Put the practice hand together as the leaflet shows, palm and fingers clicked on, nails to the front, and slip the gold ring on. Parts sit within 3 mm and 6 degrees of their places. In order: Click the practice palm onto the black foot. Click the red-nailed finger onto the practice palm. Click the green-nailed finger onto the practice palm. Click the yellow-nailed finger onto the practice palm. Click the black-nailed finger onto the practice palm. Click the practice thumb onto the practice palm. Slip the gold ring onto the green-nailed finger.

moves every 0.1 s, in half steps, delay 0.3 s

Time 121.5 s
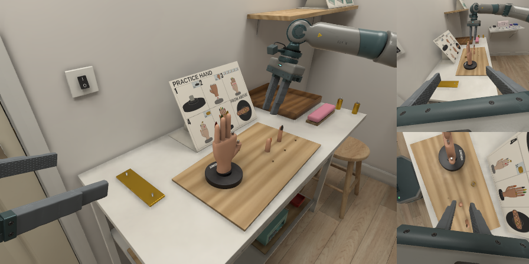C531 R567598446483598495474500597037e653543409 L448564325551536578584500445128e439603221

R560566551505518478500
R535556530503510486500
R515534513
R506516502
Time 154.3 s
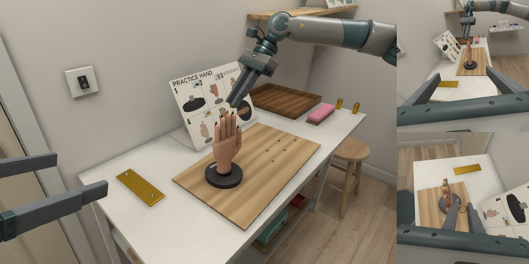C531 R522576422449582475456500590023e637532410 L448564325551536578584500445128e439603221

R464504414498478500500
R475528439
R488536463500492502500
R497528484
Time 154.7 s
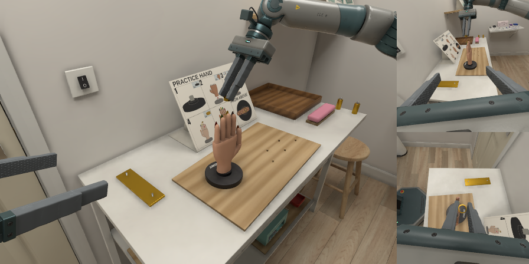C531 R515569405454582467442500581023e629527410 L448564324551536578584500445128e439603221

hold
R502504498500500500500
hold
hold
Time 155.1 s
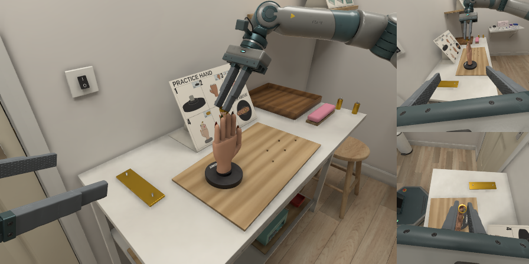C531 R514574402454582466440500580023e628529411 L448564325551536578584500445128e439603221

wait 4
R502510500
R502520500
R502528500
R502530500
